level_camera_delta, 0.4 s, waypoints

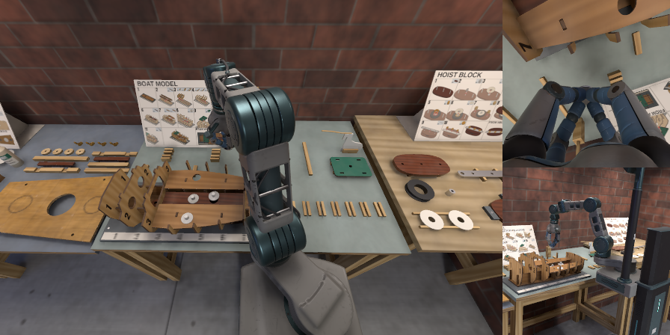R -90 535 543, 0 100 5, -37 -5 93, 8, tips 0 -12 156, 12 0 155, 0 15 157, -16 0 157. Base. Head 0 52. Camera 665, 0 78 62, 100 0 0

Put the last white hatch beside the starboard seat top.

R388510408495530499492t499507497i487500493m498484491r517500490
